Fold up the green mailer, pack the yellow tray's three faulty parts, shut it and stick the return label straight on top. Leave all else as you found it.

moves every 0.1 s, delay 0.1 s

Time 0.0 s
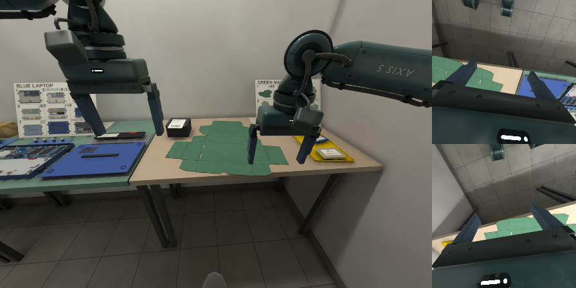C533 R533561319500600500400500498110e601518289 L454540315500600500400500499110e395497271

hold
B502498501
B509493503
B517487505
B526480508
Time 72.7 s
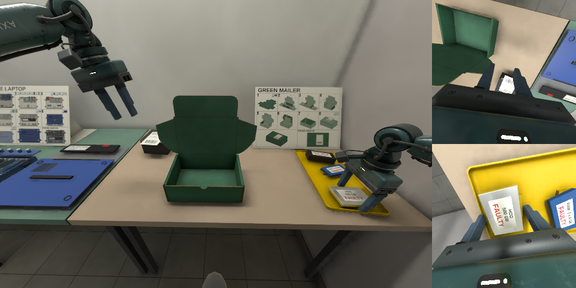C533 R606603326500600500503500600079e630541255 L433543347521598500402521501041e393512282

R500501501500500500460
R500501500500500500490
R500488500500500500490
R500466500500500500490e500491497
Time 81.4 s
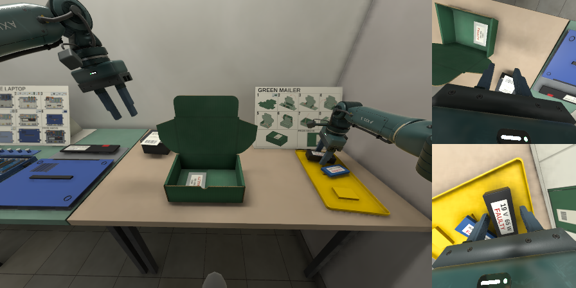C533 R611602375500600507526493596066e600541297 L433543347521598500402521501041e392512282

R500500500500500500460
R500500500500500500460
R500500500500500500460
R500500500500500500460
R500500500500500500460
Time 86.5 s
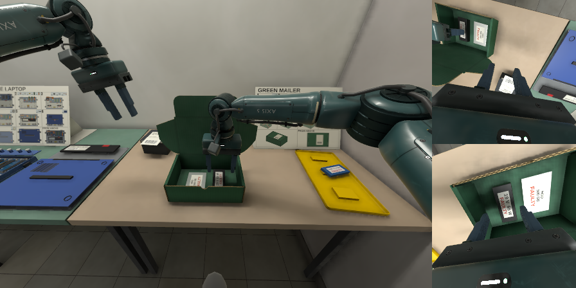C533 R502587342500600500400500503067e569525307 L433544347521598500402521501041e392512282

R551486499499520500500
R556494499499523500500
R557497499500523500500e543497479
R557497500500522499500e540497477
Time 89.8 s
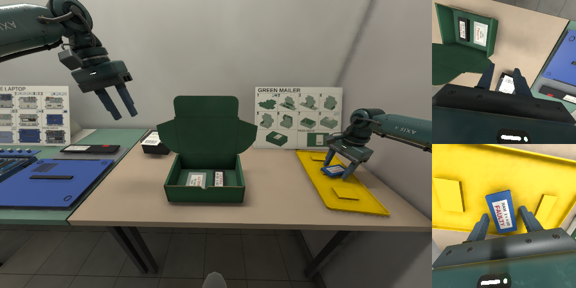C533 R614603356500600500475500597067e616537281 L433544347521598500402521501041e392512282

hold
R500500500500500500496
hold
R500500500500500500496
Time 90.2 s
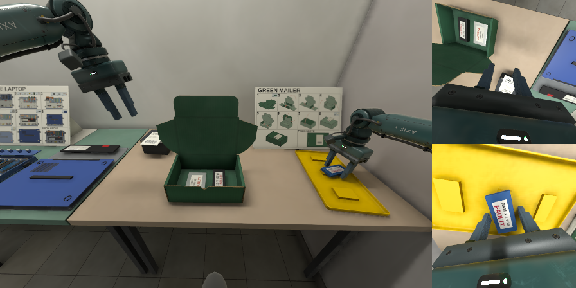C533 R614603356500600500475500597059e616537281 L433544347521598500402521501041e392512282

hold
R500500500500500500496
hold
R500500500500500500496
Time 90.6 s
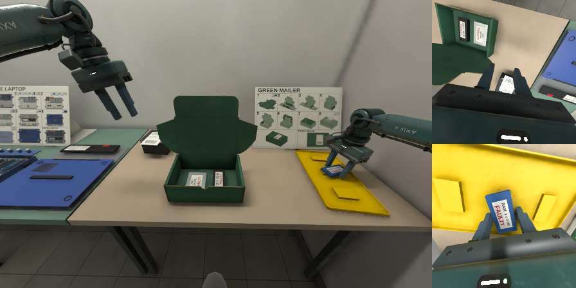C533 R614603356500600500475500597051e616537281 L433544347521598500402521501041e392512282

hold
R500500500500500500496
hold
R500500500500500500496
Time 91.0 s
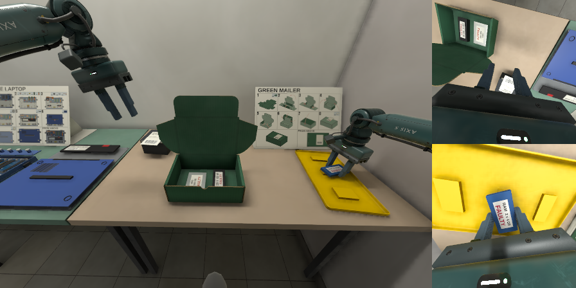C533 R614603356500600500475500597045e616537281 L433544347521598500402521501041e392512282

hold
R500496500
R500477500
R499456500500499500500
R494446498500498500500
R487449496500496500500
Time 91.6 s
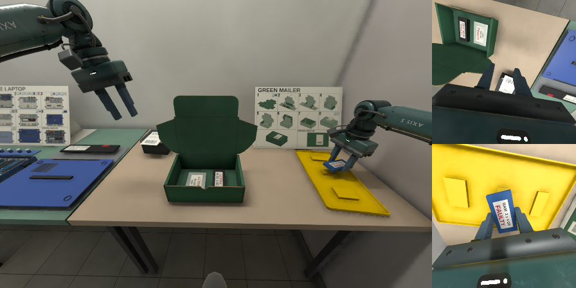C533 R614594356500600500475500597044e616534280 L433544347521598500402521501041e392512282

R472463493499491500500e497482496
R458479489499487499500
R449492487500484499500
R447498486500483500500
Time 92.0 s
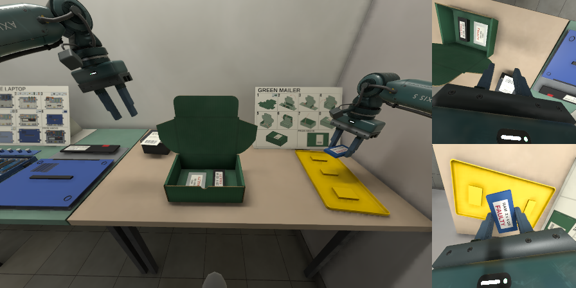C533 R603578353500600500464500593044e615527279 L433544347521598500402521501041e392512282

R446500487500483501500
R445499488500483501500
R446499489500483500500e488491511
R446499489499483500500e485490513
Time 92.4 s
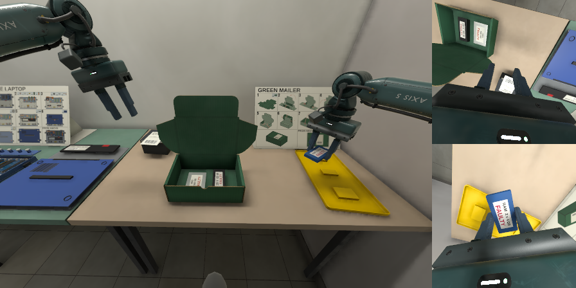C533 R580577348500600500442500581044e614526280 L433543347521598500402521501041e392512282

R446498489499483500500e483491515
R445498489500483501500e481492516
R445498490500483501500
R445498491500483500500
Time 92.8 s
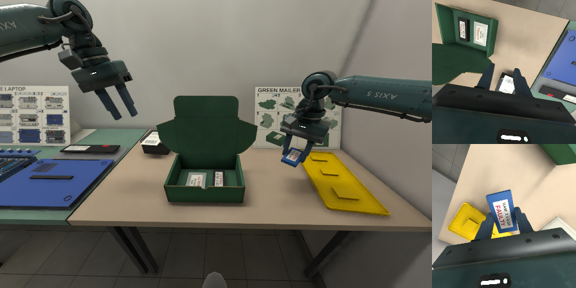C533 R557576343500600500424500564044e606522286 L433544347521598500402521501041e392512282

R445499493500484500500
R445500495500484500500
R445501498500484501500e463495521
R444502500500484501500e460496520
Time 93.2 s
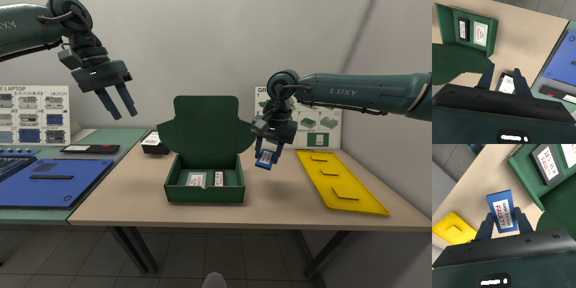C533 R534576340501600500410501544044e594519295 L433543347521598500402521501041e392511282

R445503502500485500500e457499519
R445504504500485500500e454502518
R445503505500485501500e452503515
R445504504500485501500
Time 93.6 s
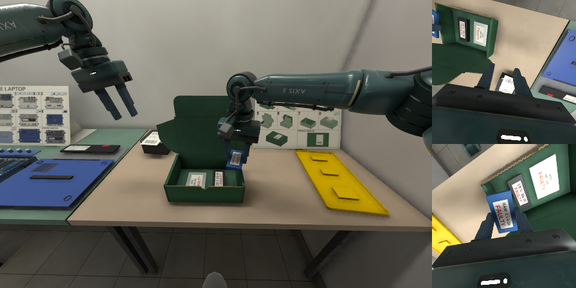C533 R510577340501600500403501523044e575519303 L433544347521598500402521501041e392512282

R446508504501487500500
R448514503501489500500
R457525502
R470537502500498501500
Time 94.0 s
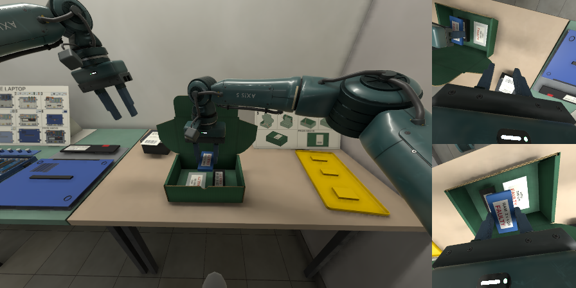C533 R487580342501600500400501503044e554522307 L433544347521598500402521501041e393511282

R485545502
R495545501
R500535500
R500522500
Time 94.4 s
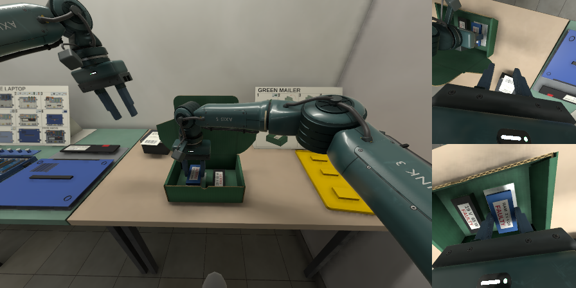C533 R479597342500600500400500502044e546532310 L433544347521598500402521501041e392511282

R501509500
hold
hold
R500501500500500500514 L500500500500500500460
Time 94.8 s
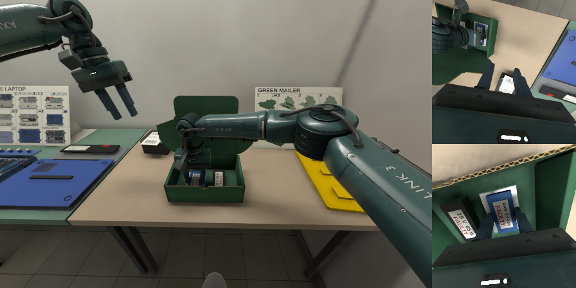C533 R479603342500600500400500501044e546535310 L433544347521598500402521501041e392512282

hold
hold
hold
hold
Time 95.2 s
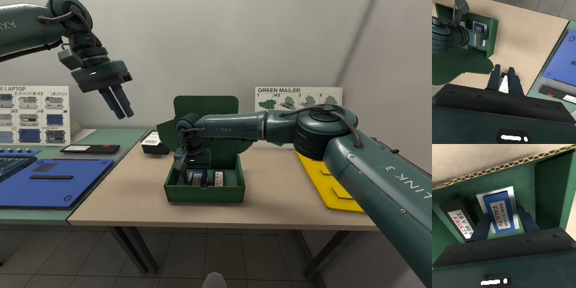C533 R479603342500600500400500501058e546535310 L433543347521598500402521501013e392512282

hold
R501497500
R502479500
R503458500e504477496 L503498501
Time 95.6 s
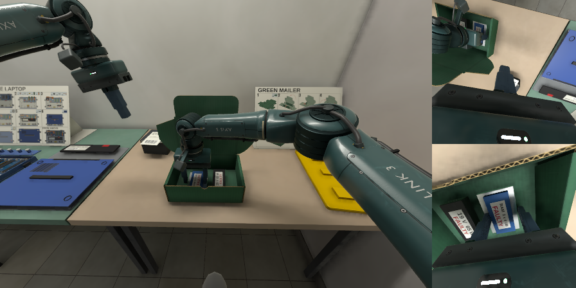C533 R479602342500600500400500501058e546535310 L433543347521598500402521501000e392511282

R505448499500500501500e507471494 L516488506
R509451497500500502500 L530478512
R520466494500500507500 L538473515
R530480490500500512500 L540473515
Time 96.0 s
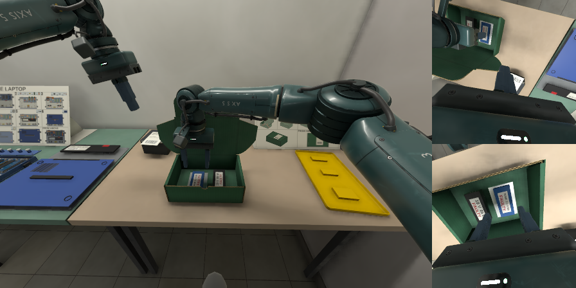C533 R482582341497600500400497502058e550525308 L441537351521598500402521501000e399509285

R536491488500500515500 L540475514502501500500e543486514
R536495487500500516500 L541478513504500500500e541487509
R536497486500500516500 L540485512508498500500
R536498486500500516500 L540493511512497500500
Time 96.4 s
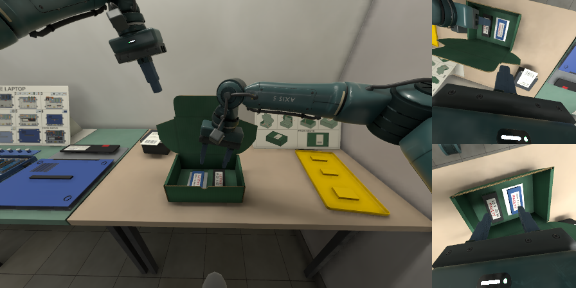C533 R497578336476597501403476501058e575524305 L458527357521598503402521501000e416503292

R532503488500500514500 L538500509515497500500
R525508491500500510500e539515481 L537503507517497499500
R514516495500500506500e521511489 L535504506517497499500
R505519498 L531504506516497499500
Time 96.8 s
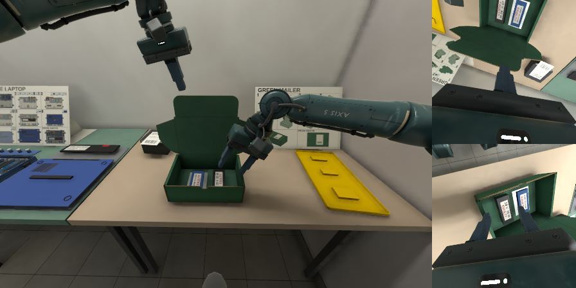C533 R509580332458591501409458501058e597531297 L474527360520594526402521502000e420500291

R501514500 L520503504510498499500
R500507501 L508501501
hold
R500507501
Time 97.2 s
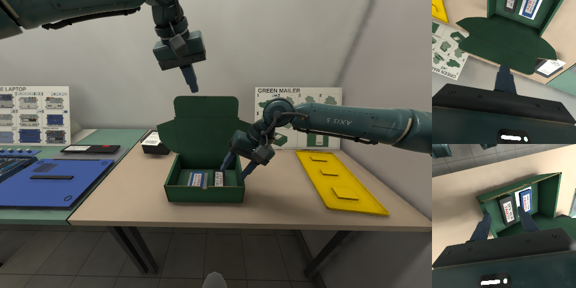C533 R510583332457590501410457501058e600533296 L481528362520591537402521502000e420498290

L500502502
L499507505
L499512507
L499512505
L499510500
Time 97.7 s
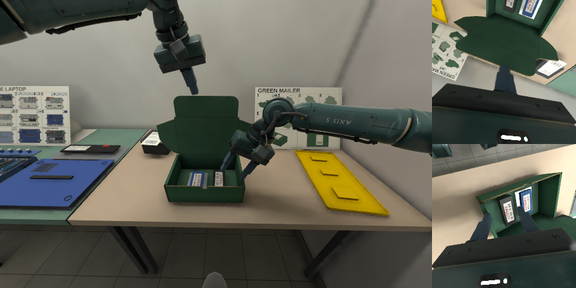C533 R510583332458591501409458501057e600533296 L481531363520591537402521502000e420500291

L499507483
L499508469e480492484
L499512474
L499516489
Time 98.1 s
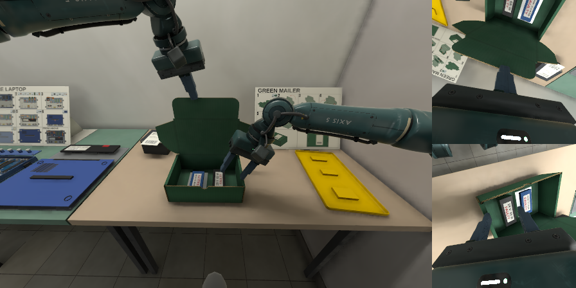C533 R510583332458591501409458501057e600533296 L481532357521590538402522502000e415498288

L499519498
L499523499497500502500
L499531493491501502500
L499536487484502501500
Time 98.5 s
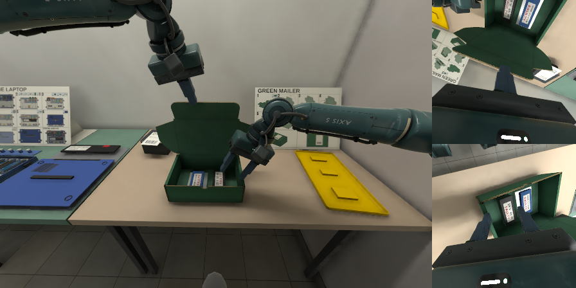C532 R510583332458591502409457501057e600533297 L481535353521590539402522503000e412498286

L499535489482503501500
L499533496482504501500
L499532502481504501500
L500529505482504500500
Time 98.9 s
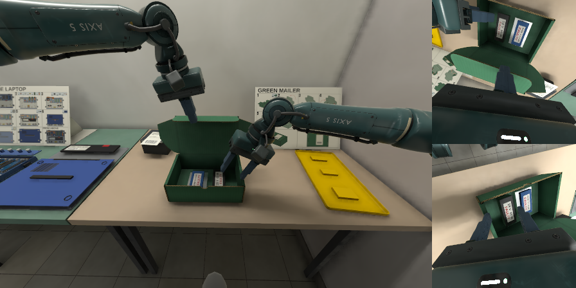C533 R510583332458591501409458501057e600533296 L481548348521596517402521502000e413504291

L500526509489502500500e513514514
L500522512
L500514510
hold
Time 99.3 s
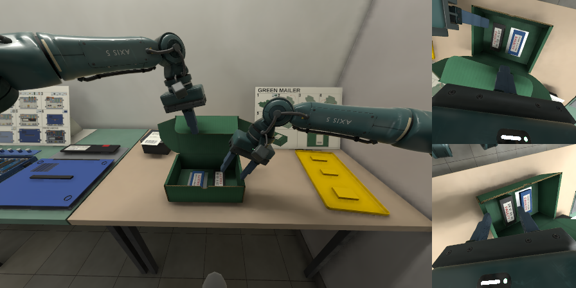C533 R510583332458591501409458501057e600533296 L481558351521598500402521501000e418510297

hold
hold
R500507501499500500460 L500490491502500500500
R501504501499500500460 L500479481505499500500
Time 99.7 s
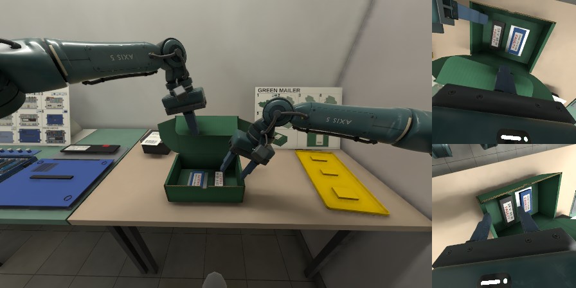C533 R510583332458591501409458501057e600533296 L481560352521598500402521501000e418511298

R506491502500500500460 L500471481511498500500
R512477505500500501460 L498469487514497500500
R522473511500500501464 L487468496504499499500
R529479517 L474470503491502497500
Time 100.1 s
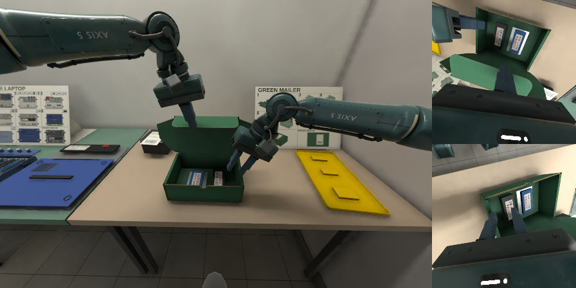C533 R512579332458591501409458502027e601532295 L481549345521597514402521502000e412504290

R532485522 L462481510487503495500e492507502
R533487522 L456492511490503494500e485511500
R532487520 L453503512495502493500e477515497
R531487521 L453510513498501492500e473518495
